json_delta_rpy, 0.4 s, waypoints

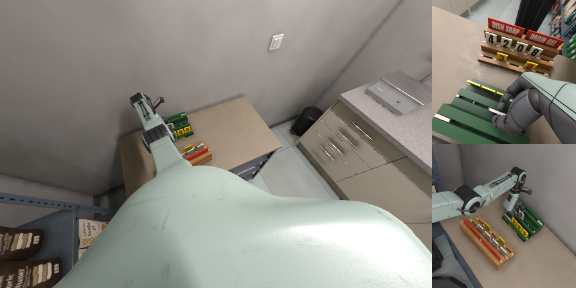R 737 101 104, 47 -24 -85, -88 -3 -48, 4, tips 25 29 149, 27 60 147, 7 43 87, -12 40 81. Camera 93 -20 889, 46 -15 -87, -31 -95 0

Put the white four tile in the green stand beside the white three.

{"arm": {"position": {"x": 0.1, "y": 0.0, "z": 10.8}, "rotation": {"roll": 0.0, "pitch": 0.0, "yaw": -0.5}, "grip": 0.02, "thumb": {"thumb_x": -0.5, "thumb_y": 1.8, "thumb_z": 0.0}, "index": {"index_x": 0.0, "index_y": -0.6, "index_z": -0.7}, "middle": {"middle_x": 0.0, "middle_y": 0.0, "middle_z": -0.1}, "ring": {"ring_x": 0.0, "ring_y": 0.0, "ring_z": -0.1}}}
